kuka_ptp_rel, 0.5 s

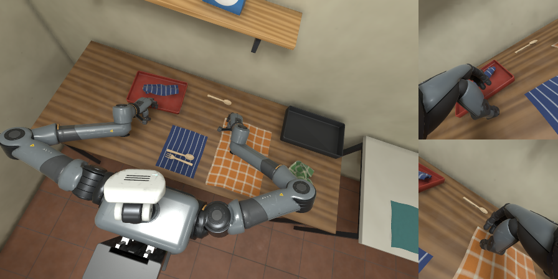R joints 79 79 -105 122 29 -38 97, 579 -181 119, 7 15 -99, 100 4 7, 24, tips 17 26 124, 25 67 125, 6 67 125, -13 40 66. L joints 14 92 -38 140 31 -46 81, 489 222 146, 9 -18 -98, -100 1 -9, 55, tips 17 -11 124, 27 -83 125, 6 -83 125, -13 -41 67. Torso joints 705. Base. Camera 75 -104 1146, 35 0 -94, 30 -95 11

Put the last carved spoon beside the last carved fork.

R: PTP_REL {A1 4.26, A2 -14.07, A3 -1.09, A4 -14.02, A5 9.27, A6 -2.09, A7 -2.89}
R: GRIP(24.2)
L: PTP_REL {A1 0.01, A2 0.13, A3 0.09, A4 0.14, A5 0.06, A6 -0.05, A7 0.07}
L: GRIP(55.8)
